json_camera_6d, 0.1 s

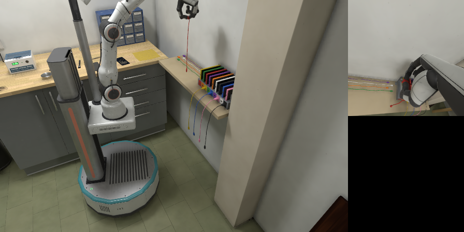R 90 -603 1441, 5 69 72, 99 -10 2, 0, tips 26 53 154, 29 77 157, 9 64 89, -15 61 80, -31 59 72. Base. Camera 1728, -1 -79 -61
{"arm": {"position": [0.090, -0.603, 1.441], "rotation": [-0.087, -0.713, 0.696, 0.995, -0.098, 0.024], "gripper": 0.000, "thumb": [0.026, 0.053, 0.154], "index": [0.029, 0.077, 0.157], "middle": [0.009, 0.064, 0.089], "ring": [-0.015, 0.061, 0.080], "little": [-0.031, 0.059, 0.072]}, "base": [0.000, 0.000, 0.000]}

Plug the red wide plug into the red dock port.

{"arm": {"position": [0.095, -0.609, 1.453], "rotation": [-0.138, -0.718, 0.683, 0.990, -0.129, 0.064], "gripper": 0.000, "thumb": [0.028, 0.068, 0.147], "index": [0.029, 0.063, 0.149], "middle": [0.009, 0.064, 0.089], "ring": [-0.015, 0.061, 0.079], "little": [-0.030, 0.059, 0.072]}, "base": [0.000, 0.000, 0.000]}
